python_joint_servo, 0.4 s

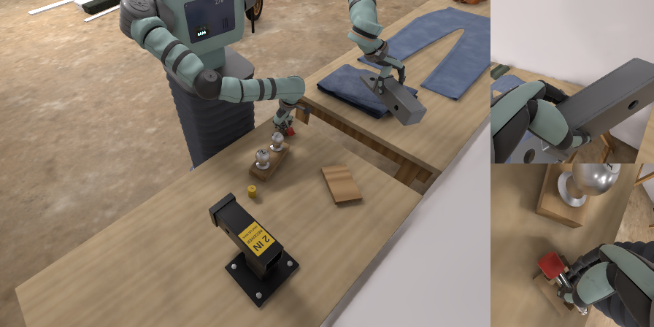R joints 69 -1 -76 60 -136 105 -39, 379 125 33, -7 54 -84, -29 -81 -50, 11, tips 13 26 104, 18 49 105, 3 50 105. L joints 99 58 -106 84 -138 83 -73, 624 313 255, 31 -12 -94, -36 -93 0, 43, tips 12 -14 104, 17 -70 108, 3 -70 106. Torso joints 351. Base. Camera 960 -437 765, -54 33 -77, 57 82 -4
right.servo_j([1.201, -0.010, -1.324, 1.040, -2.375, 1.829, -0.689])
right.gripper.move(0.011)
right.move_thumb(0.013, 0.026, 0.104)
right.move_index(0.018, 0.049, 0.105)
right.move_middle(0.003, 0.050, 0.105)
left.servo_j([1.730, 1.009, -1.842, 1.460, -2.409, 1.449, -1.276])
left.gripper.move(0.043)
left.move_thumb(0.012, -0.014, 0.104)
left.move_index(0.017, -0.070, 0.108)
left.move_middle(0.003, -0.070, 0.106)
torso.move(0.351)
base.move(0.000, 0.000, 0.000)

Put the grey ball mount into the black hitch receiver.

right.servo_j([1.271, 0.071, -1.302, 1.195, -2.341, 1.907, -0.644])
right.gripper.move(0.000)
right.move_thumb(0.014, 0.037, 0.101)
right.move_index(0.017, 0.041, 0.102)
right.move_middle(0.003, 0.047, 0.104)
left.servo_j([1.742, 1.017, -1.844, 1.475, -2.410, 1.460, -1.278])
left.gripper.move(0.028)
left.move_thumb(0.019, -0.061, 0.081)
left.move_index(0.017, -0.044, 0.104)
left.move_middle(0.004, -0.047, 0.099)
